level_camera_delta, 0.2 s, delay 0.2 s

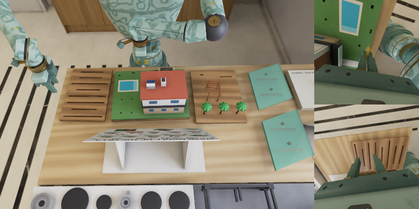R -437 707 496, 0 100 0, -11 0 99, 38. L -81 766 672, 1 100 1, -3 0 100, 5. Base. Camera 878, -1 87 49, 100 2 0

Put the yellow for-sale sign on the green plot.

R500500500 L446531501499500501495 B500500500
